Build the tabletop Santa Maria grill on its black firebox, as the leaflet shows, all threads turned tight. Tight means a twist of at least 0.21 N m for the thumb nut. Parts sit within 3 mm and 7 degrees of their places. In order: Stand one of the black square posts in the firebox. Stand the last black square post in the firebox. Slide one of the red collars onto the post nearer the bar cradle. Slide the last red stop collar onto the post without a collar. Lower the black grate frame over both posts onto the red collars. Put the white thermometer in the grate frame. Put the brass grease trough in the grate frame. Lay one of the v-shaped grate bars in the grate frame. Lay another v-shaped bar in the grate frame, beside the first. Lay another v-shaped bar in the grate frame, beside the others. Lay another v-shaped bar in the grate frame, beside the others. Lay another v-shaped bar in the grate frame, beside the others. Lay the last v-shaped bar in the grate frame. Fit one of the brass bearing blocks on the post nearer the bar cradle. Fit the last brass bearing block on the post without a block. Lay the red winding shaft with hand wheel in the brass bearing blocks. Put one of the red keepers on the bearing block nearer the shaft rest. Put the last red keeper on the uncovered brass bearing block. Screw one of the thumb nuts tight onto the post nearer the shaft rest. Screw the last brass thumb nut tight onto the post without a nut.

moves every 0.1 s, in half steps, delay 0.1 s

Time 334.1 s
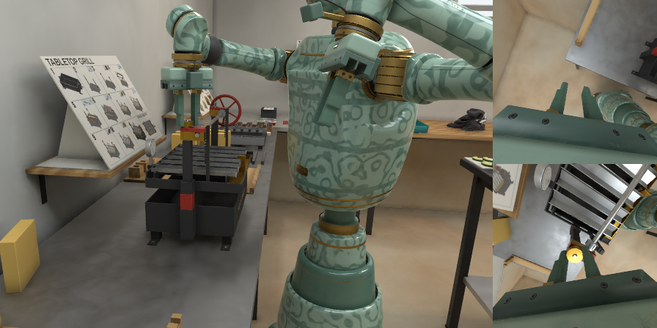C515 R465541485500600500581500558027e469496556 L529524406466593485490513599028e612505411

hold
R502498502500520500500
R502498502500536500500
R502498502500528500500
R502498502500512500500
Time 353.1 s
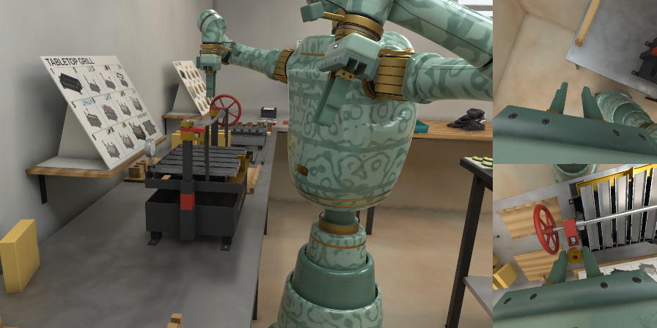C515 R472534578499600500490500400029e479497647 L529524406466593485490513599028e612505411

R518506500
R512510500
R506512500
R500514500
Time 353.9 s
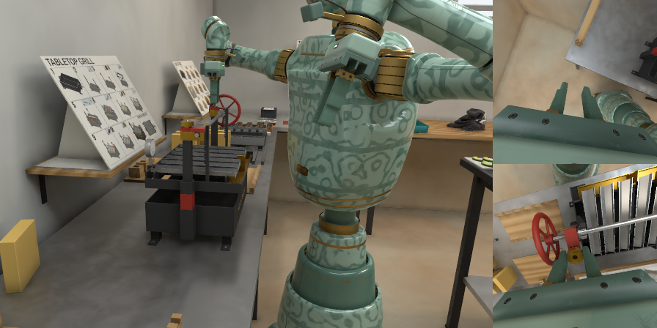C515 R474539578500600500490500400029e480499648 L529524406466593485490513599028e612505411

hold
hold
hold
R500506500
R500512500
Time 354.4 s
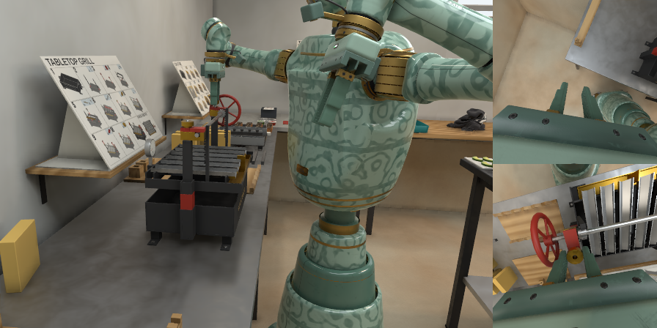C515 R475540578500600500490500400029e480500648 L529524406466593485490513599028e612505411

R500510500
hold
hold
R500508500500544498500
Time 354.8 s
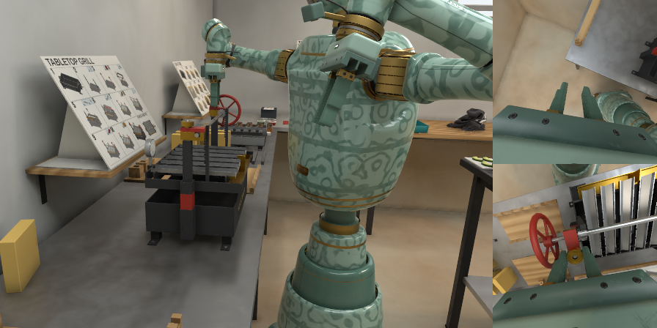C515 R475540578500600500490500400029e480500648 L529524406466593485490513599028e612505411

R500508500500588498500
R500506500500610498500
R500504500498612500500
R500504500498610500500
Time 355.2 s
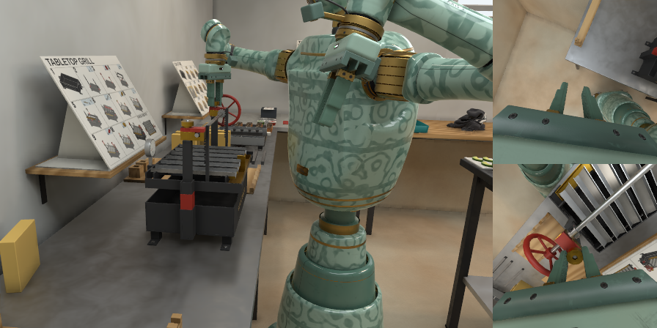C515 R474541578500600500428500431027e479501648 L529524406466593485490513599028e612505411

R500504500500610498500
R500504500498612498500
R500504500498612498500
R502504500498612498500
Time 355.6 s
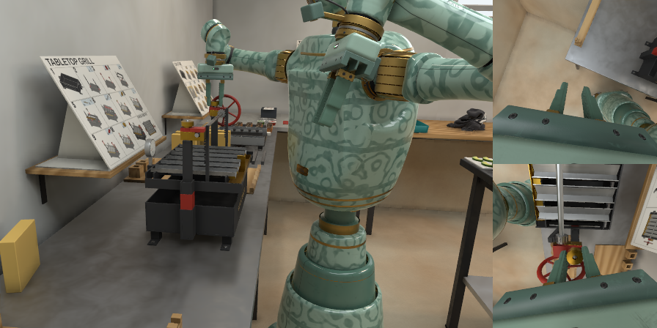C515 R474541578500600500400500504027e479503648 L529524406466593485490513599028e612505411

R500504500498610498500
R500504500498610498500e502502502
R500504500498610496500
R502504500498610496500
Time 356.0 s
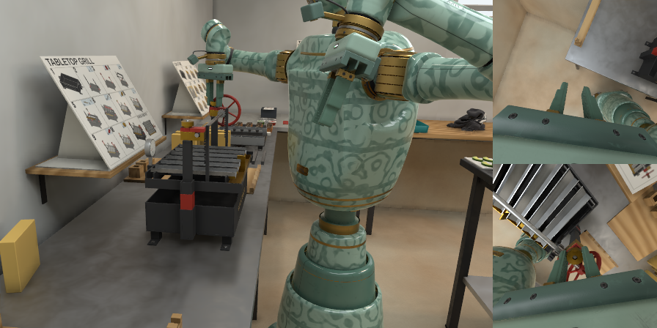C515 R474541578499600500434500575027e479504648 L529524406466593485490513599028e613504411

R502504500498610496500
R502504500498612498500
R500504500498612498500
R500504500498612498500
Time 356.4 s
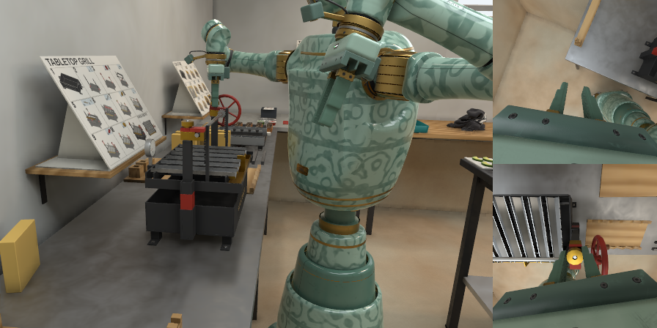C515 R474541578499600500508500600027e478506647 L529524406466593485490513599028e613504411

R500504500498612496500
R500502500498610496500
R502502500498610498500
R502502500498612498500
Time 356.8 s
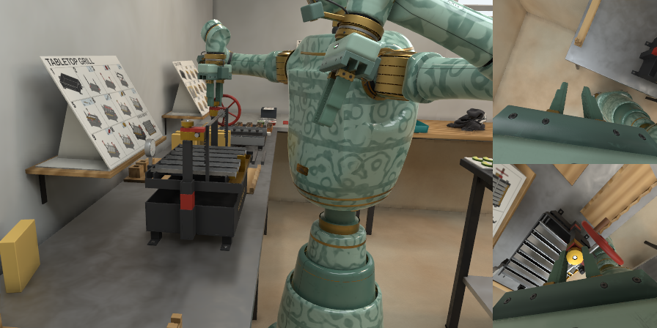C515 R474541578499600500577501564027e478508647 L529524406466593485490513599028e613504411

R502502500498612498500
R500502500498610498500
R500502500500612496500
R502502500498612496500e498508496
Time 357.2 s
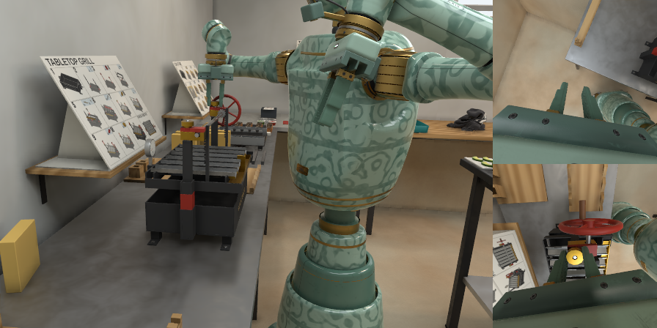C515 R474541578499600500599501488027e477511646 L529524406466593485490513599028e613504411

R502502500498604498511
R502502500500566498500
hold
R500502500498504498500
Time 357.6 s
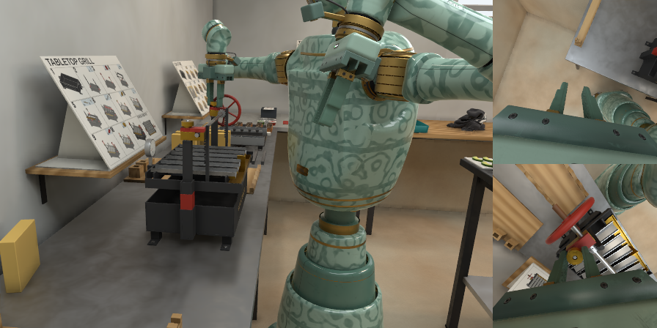C515 R474541578499600500582501442027e476512645 L529524406466593485490513599028e612505411

hold
hold
R502500500500492498500
R502498500500456500500
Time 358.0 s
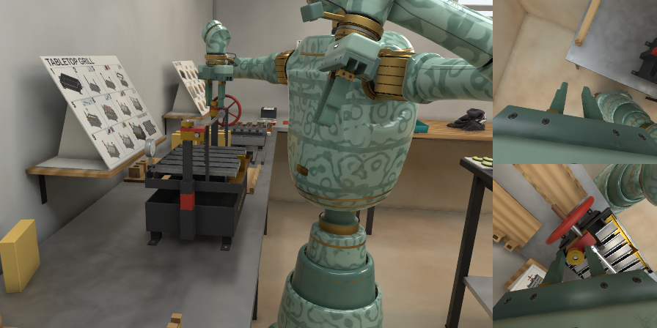C515 R474541578500600500583500444038e477512646 L529524406466593485490513599028e612505411

R500498500500418502500
R500498500500398502500
R500498500500392502500
R500498500500392502500
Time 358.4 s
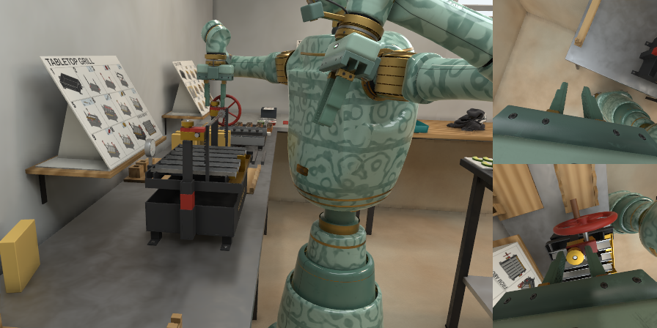C515 R474541578499600499600501508038e477509646 L529524406466593485490513599028e612505411

R500500500502392502500
R500498500502392502500
R500498500500394502500
R500498500500394502500
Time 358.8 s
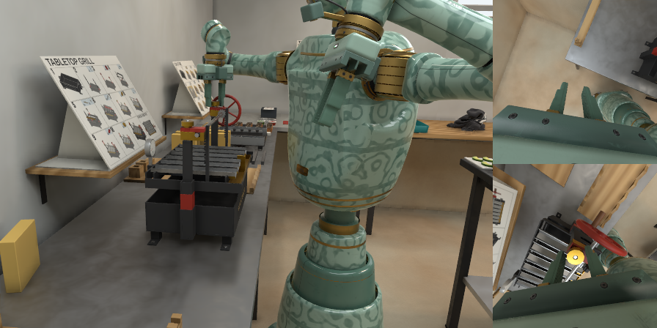C515 R474541578500600499565501576038e478507647 L529524406466593485490513599028e612505411

R500498500500392502500
R502498500500392500500
R502498500500394500500
R500498500500392502500
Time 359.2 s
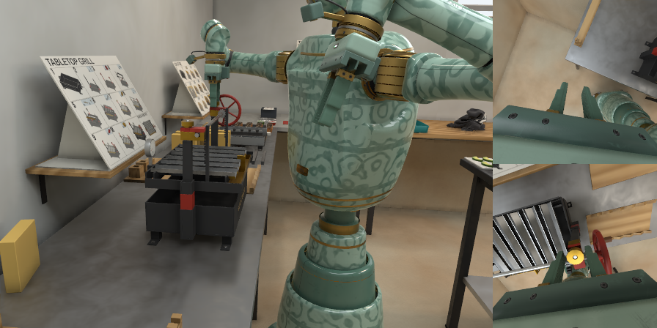C515 R474541578500600499492501600038e478506647 L529524406466593485490513599028e612505411

R500498500500392502500
R502498500500392502500
R500500500500394502500
R500500502500394502500
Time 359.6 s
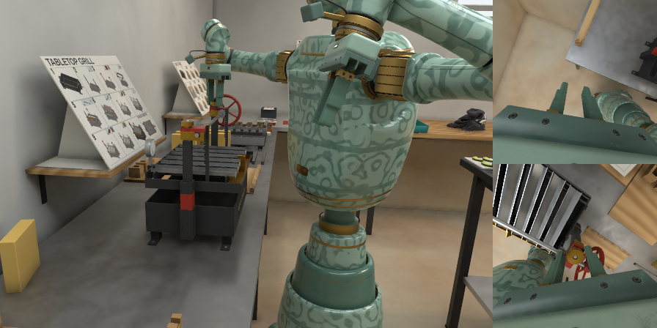C515 R474541578500600499424501565038e479504647 L529524406466593485490513599028e612505411

R500498502500392502500
R502498502502394502500
R502498500502392502500
R500498500500392500500
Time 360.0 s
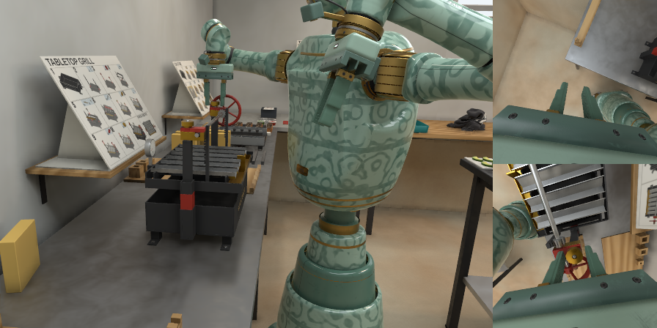C515 R475540578500600500400500492038e479503648 L529524406466593485490513599028e612505411

R500498500500394500500
R500498502500394500500
R500498500500392502500
R500498500500392502500
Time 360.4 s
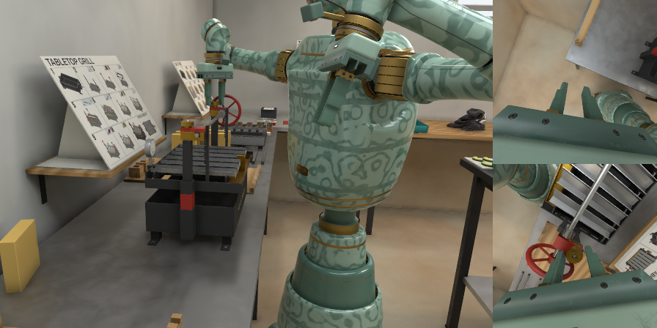C515 R474540578500600500435500424038e479502648 L529524406466593485490513599028e612505411

R502498500502392502500e504486502 Le502500500
R500498502502392502500
R500498502502400500500
R500500500500438500500
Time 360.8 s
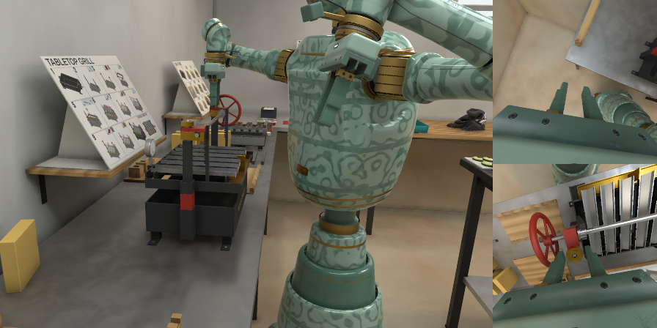C515 R474540578500600500506500400038e480499648 L529524406466593485490513599028e612505411

hold
hold
R502498502500500500500
hold
hold
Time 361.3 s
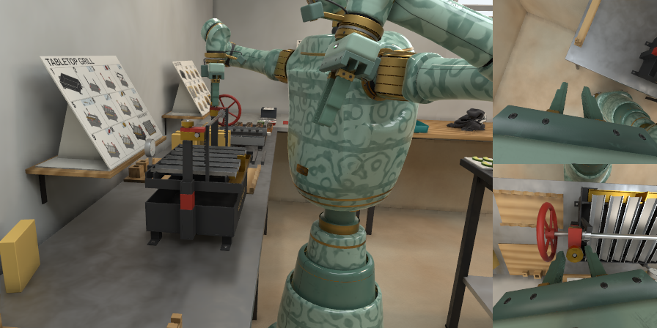C515 R474540578500600500517500401038e480499648 L529524406466593485490513599028e612505411

R500500500500500500462
hold
hold
hold
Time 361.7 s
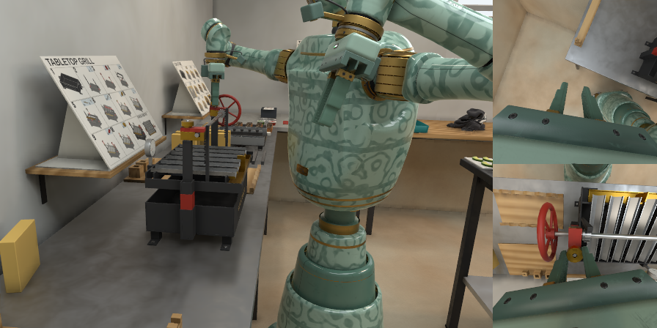C515 R474540578500600500517500401027e480499648 L529524406466593485490513599028e612505411

R500500500500508500500
R500500500500546500500
R502500500500586498500
R502500500500604498500
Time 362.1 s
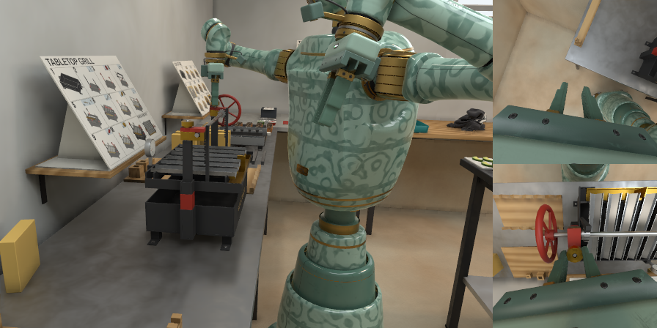C515 R474540578500600500495500400027e480500648 L529524406466593485490513599028e612505411

R502500500500608498500
R502500500498610498500
R500500500498610498500
R500500500498610498500
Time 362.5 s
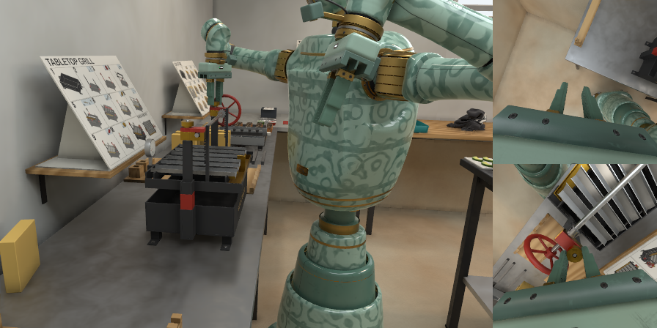C515 R474540578500600500425500434027e479501648 L529524406466593485490513599028e612505411

R502500500498610498500
R502500500498610498500
R502500500500610498500
R500500500500610498500e498500498
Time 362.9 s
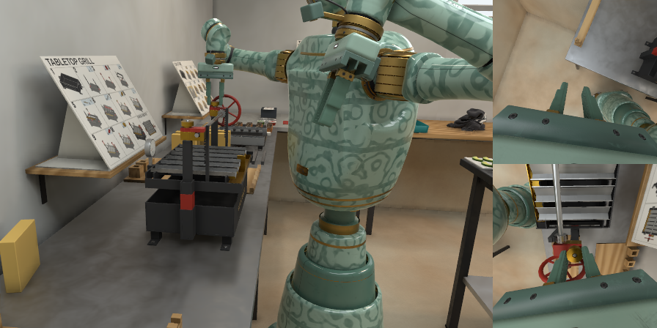C515 R474540578500600500400500508027e479503648 L529524406466593485490513599028e612505411

R500500500498610498500
R502500500498610498500
R502500500498608498500
R502500498498610496500
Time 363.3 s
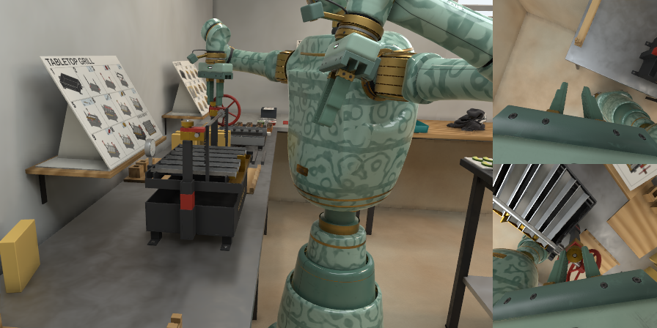C515 R474540578499600500437499578027e478504647 L529524406466593485490513599028e612505411

R500500498498610496500
R500498498498610498500
R500498500498608498500
R502498500498610498500
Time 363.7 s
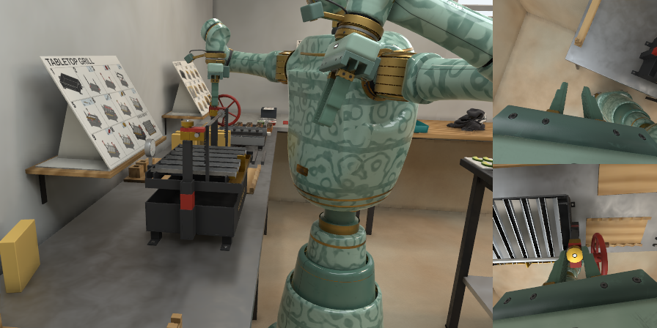C515 R474540578500600500512500599027e478506647 L529524406466593485490513599028e612505411

R502498500498610498500
R502498500498610500500
R500498500498610498500
R500498500498610498500e500504500
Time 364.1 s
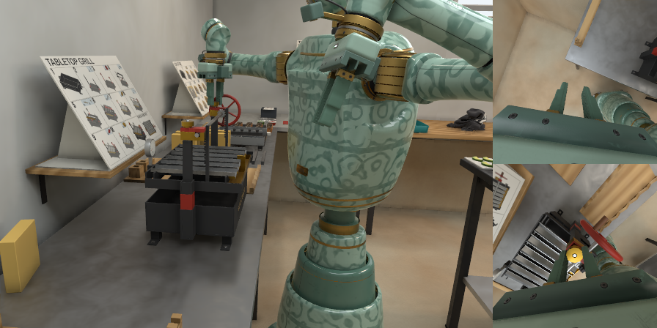C515 R474540578499600500580501560027e477508646 L529524406466593485490513599028e612505411

R500498500498610498500
R502498500498610498500
R502498500500610498500
R502498500500608498500
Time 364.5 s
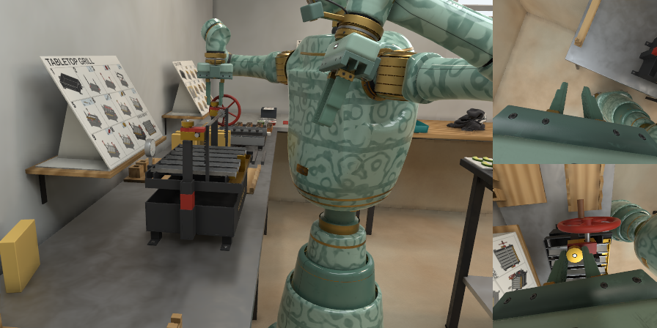C515 R474540578499600500599501484027e477510645 L528524406466593485490513599028e612505411

R502498500498602498511
R502498500498566498500
R502498500500526498500
hold
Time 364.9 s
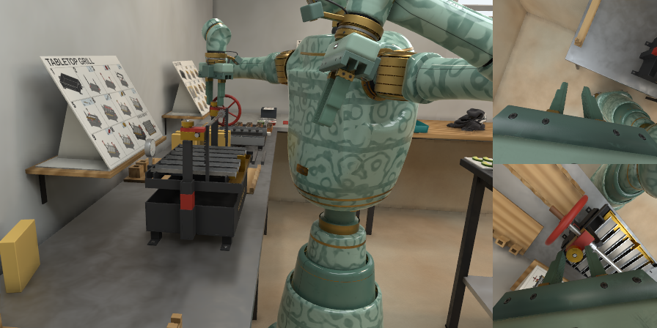C515 R474540578499600500573501432038e476512645 L529524406466593485490513599028e612505411

R500500500500492498500
R500500502500456500500
R500500502500416502500
R502500500500396502500
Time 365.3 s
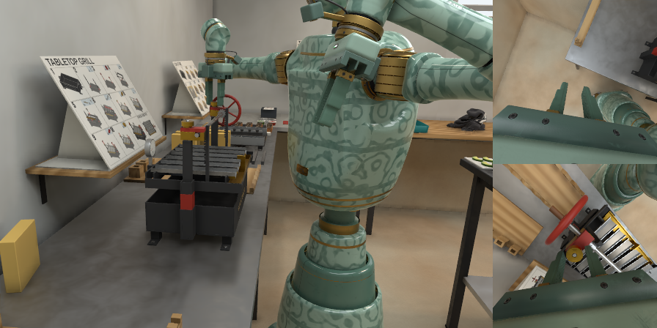C515 R474540578499600500586501449038e477511645 L529524406466593485490513599028e612505411

R502500500500394502500
R500500500500394502500
R500498500500392502500
R500498500500392502500
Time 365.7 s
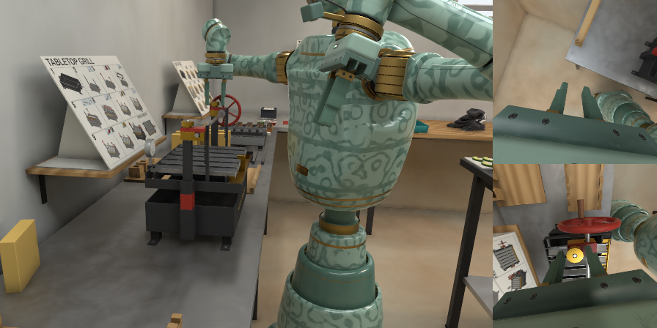C515 R474540578499600499597501524038e477508646 L529524406466593485490513599028e612505411

R500500500502394502500
R502500502502394502500
R502498502500394500500
R500498500500394500500
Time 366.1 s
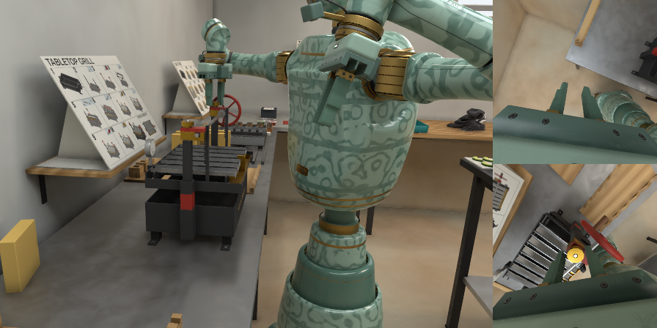C515 R474540578500600500552501585038e478506647 L529524406466593485490513599028e612505411

R500500500500392502500
R500500500500392502500
R500500500500392502500
R500498500500392502500
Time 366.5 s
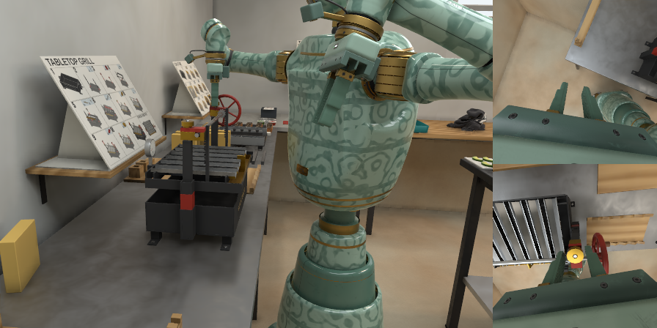C515 R474540578500600499476501597038e478505647 L529524406466593485490513599028e612505411

R502500502500394502500
R502500502500394502500
R500500500500392502500
R500498500500392500500
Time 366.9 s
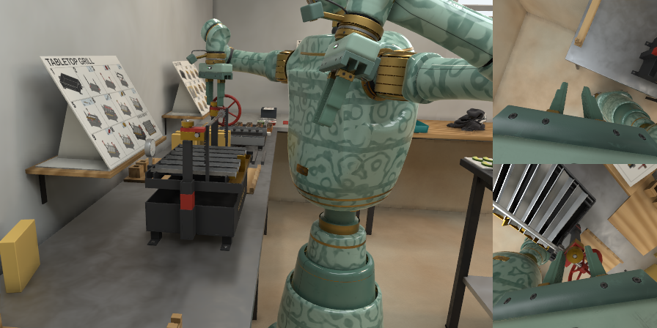C515 R475540578500600499414500552038e479503648 L529524406466593485490513599028e612505411

R500498500502392500500
R500498500500394502500
R500500500500394502500
R500500502500394502500
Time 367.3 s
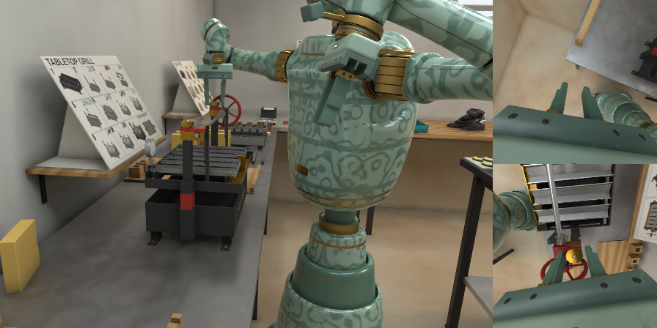C515 R474540578500600500403500476038e479502648 L529524406466593485490513599028e612505411

R500500502502394502500
R500500500502394502500
R502500500500394500500
R502498500500392500500e504488504
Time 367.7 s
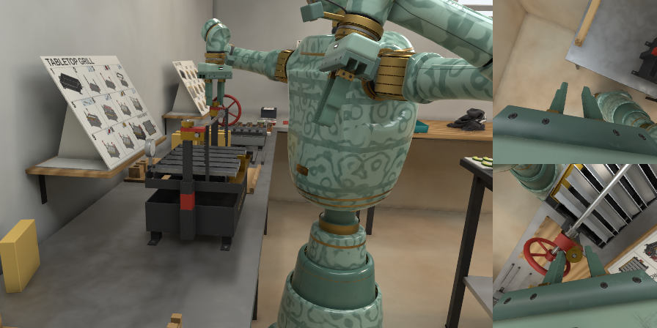C515 R474540578500600500448500415038e479501648 L529524406466593485490513599028e612505411

R500498502500400500500
R500500502502436500500
R500500500
hold
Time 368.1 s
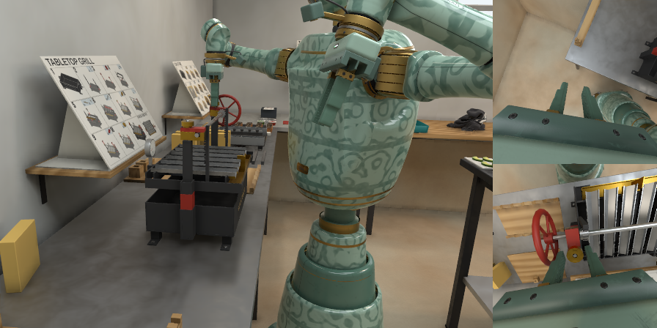C515 R474540578500600500504500400038e480499648 L529524406466593485490513599028e613504411

hold
R502500502498500500462
hold
hold
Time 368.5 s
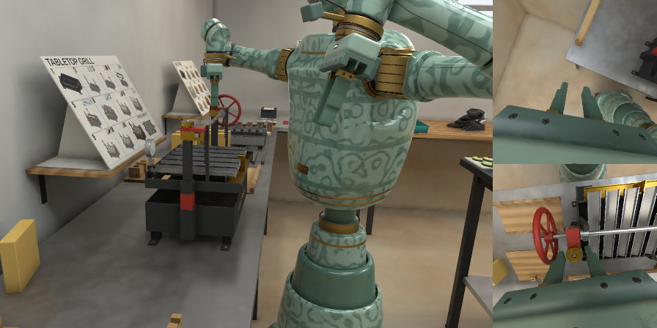C515 R474540578500600500504500400028e480500648 L529524406466593485490513599028e613504411

hold
R500500500500508500500
R500500500500544500500
R500500500500584500500
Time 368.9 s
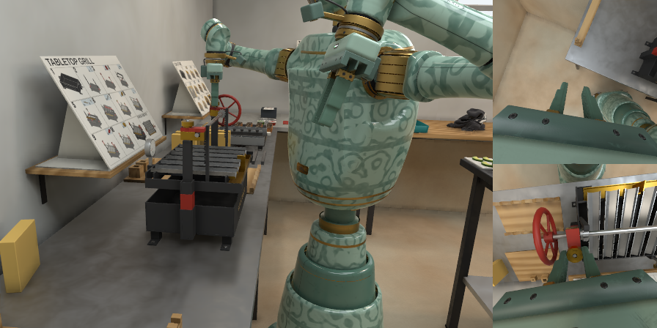C515 R474540578500600500498500400027e480500648 L529524406466593485490513599028e613504411

R500500500500604500500
R502500500500606498500
R502500500500608498500
R500500500500608498500
